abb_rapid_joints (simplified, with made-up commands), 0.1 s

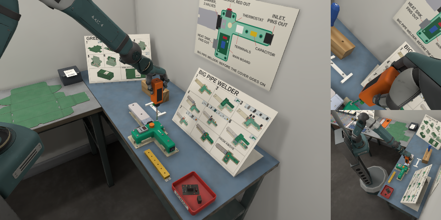R joints 42 30 108 1 1, 510 -383 1035, 4 -3 -100, 74 -67 5, 36, tips 14 19 124, 20 70 125, 5 69 125. Torso joints 720. Base. Camera -263 -524 1520, 79 11 -61, 14 -99 1
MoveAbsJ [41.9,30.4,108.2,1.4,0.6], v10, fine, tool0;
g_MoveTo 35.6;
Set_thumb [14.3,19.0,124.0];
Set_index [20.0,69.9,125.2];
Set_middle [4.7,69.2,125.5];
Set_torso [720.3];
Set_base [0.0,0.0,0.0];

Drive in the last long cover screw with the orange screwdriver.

MoveAbsJ [41.8,31.1,108.2,0.7,0.7], v30, fine, tool0;
g_MoveTo 20.4;
Set_thumb [18.3,55.0,113.0];
Set_index [20.1,51.2,119.4];
Set_middle [4.6,52.9,119.3];
